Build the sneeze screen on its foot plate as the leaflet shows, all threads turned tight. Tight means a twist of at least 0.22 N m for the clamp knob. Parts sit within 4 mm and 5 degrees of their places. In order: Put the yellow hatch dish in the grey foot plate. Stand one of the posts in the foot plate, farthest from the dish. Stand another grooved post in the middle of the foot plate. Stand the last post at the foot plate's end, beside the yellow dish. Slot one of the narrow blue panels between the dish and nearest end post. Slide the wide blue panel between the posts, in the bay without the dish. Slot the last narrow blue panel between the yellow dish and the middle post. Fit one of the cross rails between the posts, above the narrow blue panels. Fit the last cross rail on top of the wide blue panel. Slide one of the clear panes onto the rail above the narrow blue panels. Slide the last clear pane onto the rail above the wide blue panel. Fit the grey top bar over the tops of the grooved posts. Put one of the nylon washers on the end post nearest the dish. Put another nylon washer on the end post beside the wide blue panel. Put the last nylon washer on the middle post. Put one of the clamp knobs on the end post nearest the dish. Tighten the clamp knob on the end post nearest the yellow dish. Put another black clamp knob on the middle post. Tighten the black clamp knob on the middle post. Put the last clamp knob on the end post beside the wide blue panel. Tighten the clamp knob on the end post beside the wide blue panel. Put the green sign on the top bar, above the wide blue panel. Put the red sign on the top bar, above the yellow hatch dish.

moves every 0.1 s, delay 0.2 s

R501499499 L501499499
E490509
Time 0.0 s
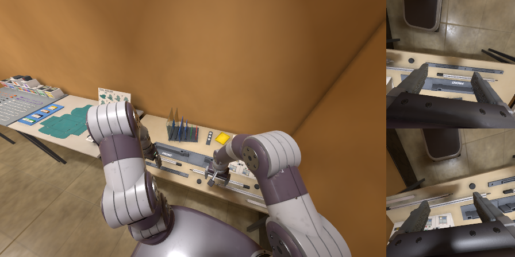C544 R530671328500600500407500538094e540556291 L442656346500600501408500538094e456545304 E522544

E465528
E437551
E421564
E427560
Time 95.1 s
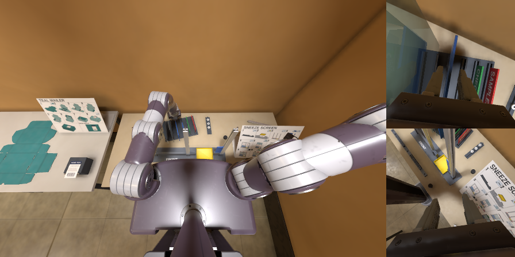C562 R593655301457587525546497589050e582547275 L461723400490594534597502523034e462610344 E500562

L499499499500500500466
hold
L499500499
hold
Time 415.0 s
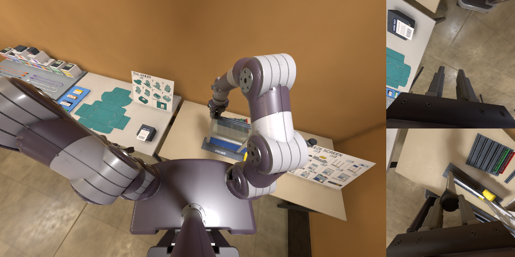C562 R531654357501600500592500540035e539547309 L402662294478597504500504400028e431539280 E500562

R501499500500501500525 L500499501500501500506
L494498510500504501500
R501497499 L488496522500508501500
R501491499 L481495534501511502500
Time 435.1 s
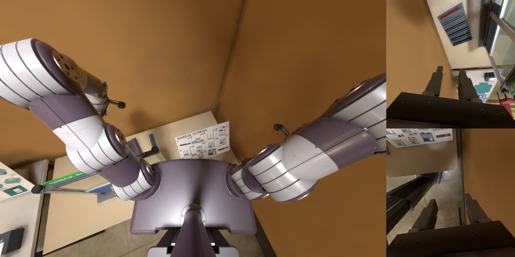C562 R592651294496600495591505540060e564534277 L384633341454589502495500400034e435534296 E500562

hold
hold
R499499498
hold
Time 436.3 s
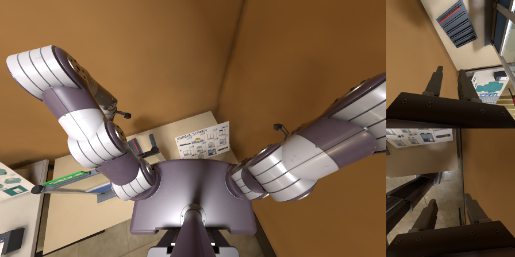C562 R592651294496600495591505540060e564534277 L382653343452588507481497402034e427544307 E500562

L496553505498514499500
L496553505498514499500
L496554505499514499500
L496554504499514499500
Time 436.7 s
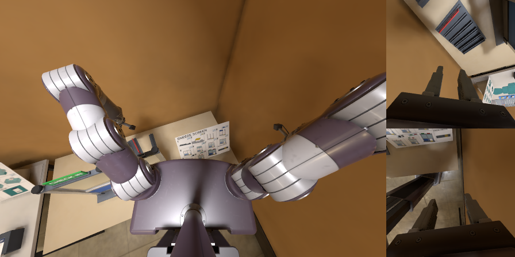C562 R592651294496600495591505540060e564534277 L380677345455589512461493408034e419561317 E500562

L497554503499515499500
L497553503500515498500
L497552502502515498500
L498553501503515498500
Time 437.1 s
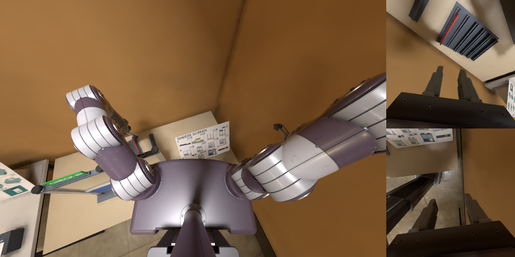C562 R592651294496600495591505540060e564534277 L378702347460590518442491419034e413583321 E500562

L499551500503514498500
L498549500504514497500
L498542500504512497500
L498531500503509497500
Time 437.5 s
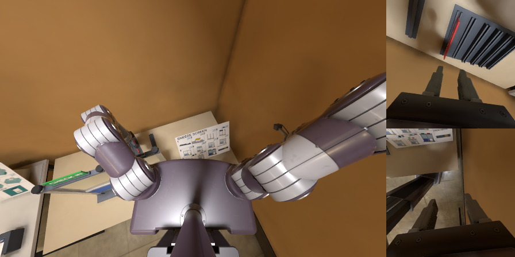C562 R592651294496600495591505540060e564534277 L377725348468591528426494433034e407606318 E500562

L499519499502506498500
hold
hold
hold
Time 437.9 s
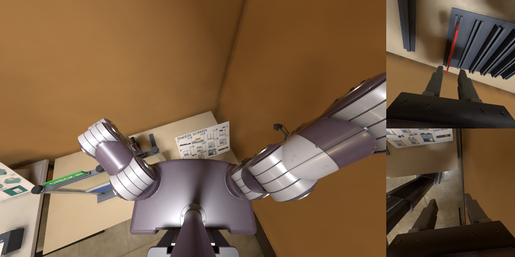C562 R592651294496600495591505540060e565534277 L377740348477591535417500444034e404621314 E500562

L500500500
L499507503
L499515506500501500500
L498521507500501501500
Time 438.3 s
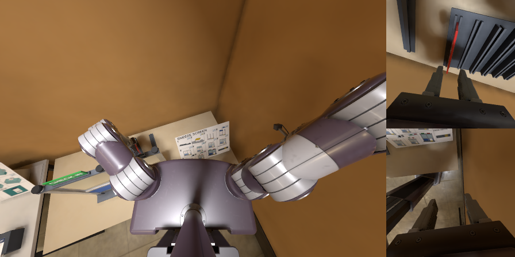C562 R592651294496600495591505540060e564534277 L376740348477591535417500445034e403621314 E500562

L497526507
L497526506
L498522504
L499514502
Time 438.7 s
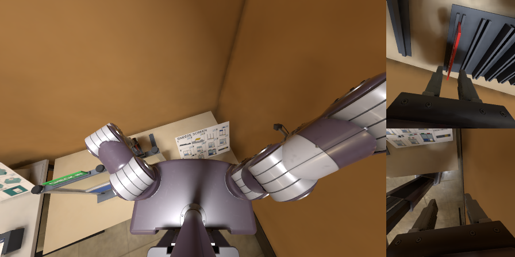C562 R592651294496600495591505540060e564534277 L375749351476591535416499445034e405632314 E500562

L499508501
L499504500
hold
hold
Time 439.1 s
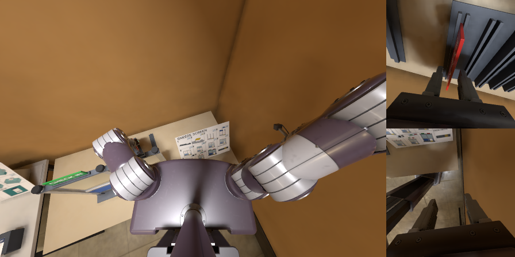C562 R592651294496600495591505540060e564534277 L374757353476591535416499445034e406641313 E500562

L500499500500500500466
hold
hold
hold
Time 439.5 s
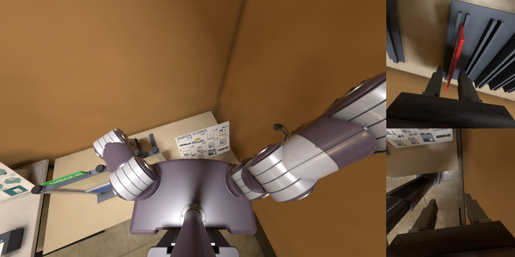C562 R592651294496600495591505540060e564534277 L374757353476591535416499445033e406641313 E500562

hold
hold
L501491499
L501481499
L500472500
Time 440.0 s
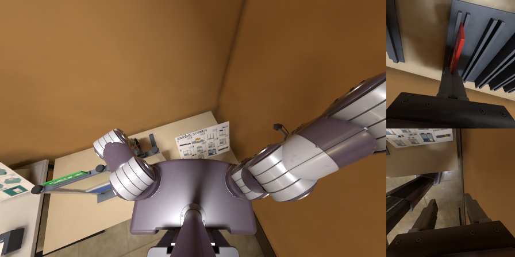C562 R592651294496600495591505540060e564534277 L374757353476591535416499445004e406641313 E500562

L501467499
L502462498501497500500
L504460497501494500500
L506457496501489501500
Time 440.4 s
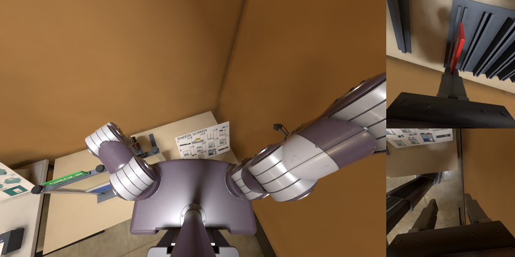C562 R592651294497600495591505540060e565534277 L374745353476590535417499445004e405629315 E500562

L508455495501485501500
L509454495500484501500
L509453496499483501500
L509452497499482500500
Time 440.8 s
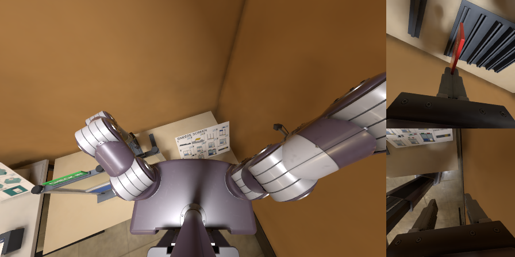C562 R592651294497600495591505540060e564534277 L377726351469589532428500431004e408610316 E500562

L509451497499481500500
L509450496499481500500
L509450495499482501500
L510451493499482501500
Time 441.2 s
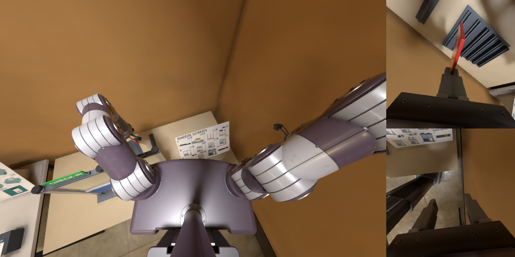C562 R592651294497600495591505540060e564534277 L381705350461589522449499414004e414590320 E500562

L511450492499481501500
L512450491500481501500
L512449491500482501500
L513450491501482500500
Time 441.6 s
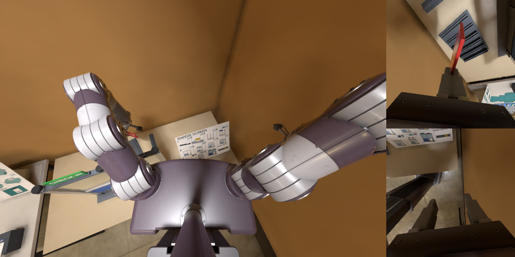C562 R592651294497600495591505540060e564534277 L386683347456589511474499404004e421569321 E500562

L513449490501481500500
L513450490500482500500
L513450491500482499500
L513451491500483499500
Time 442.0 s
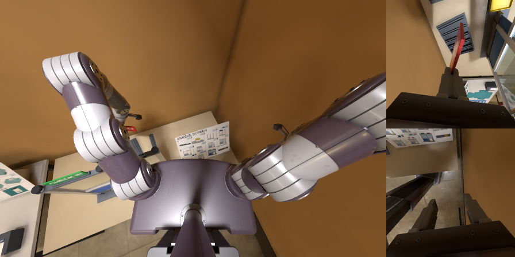C562 R592651294497600495591505540060e564534277 L391661344454589500500501400004e430550315 E500562

L513453492500484498500
L511460494500487497500
L508470496500490498500
L504483498500494499500
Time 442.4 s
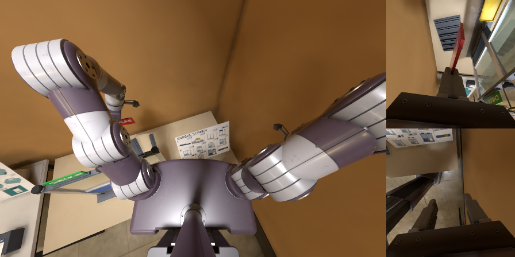C562 R592651294496600495591505540060e564534277 L397640340457590490524501403004e437538304 E500562

hold
L499499500
hold
hold
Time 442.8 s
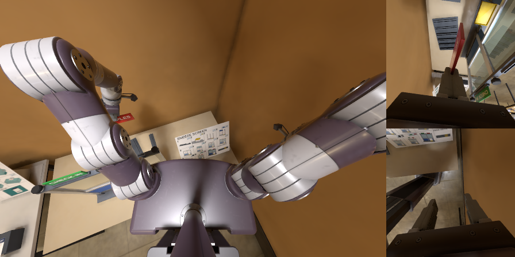C562 R592651294496600495591505540060e564534277 L399634339459590487531501405004e439535300 E500562

hold
B497499500
B488496500
B475491500
B463487500
